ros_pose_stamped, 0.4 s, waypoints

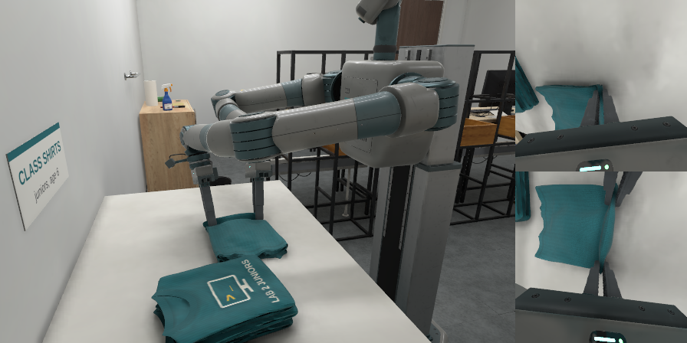R 433 -8 19, 7 35 -94, 5 -94 -34, 9. L 579 -4 20, -11 34 -93, 6 -94 -35, 9. Base. Camera 680 928 489, -24 -92 -32, -97 25 0
right_pose: {position: {x: 0.4328, y: -0.0076, z: 0.0194}, orientation: {x: -0.984, y: -0.019, z: -0.039, w: 0.176}}
right_gripper: {position: 0.0089}
left_pose: {position: {x: 0.5787, y: -0.0039, z: 0.0204}, orientation: {x: -0.982, y: -0.037, z: 0.050, w: 0.175}}
left_gripper: {position: 0.0093}
base: {forward: 0.0000, left: 0.0000, turn_left: 0.000}

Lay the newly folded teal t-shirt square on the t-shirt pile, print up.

right_pose: {position: {x: 0.4274, y: 0.0779, z: 0.1430}, orientation: {x: -0.997, y: -0.026, z: -0.042, w: 0.057}}
right_gripper: {position: 0.0054}
left_pose: {position: {x: 0.5742, y: 0.0822, z: 0.1436}, orientation: {x: -0.997, y: -0.029, z: 0.049, w: 0.056}}
left_gripper: {position: 0.0048}
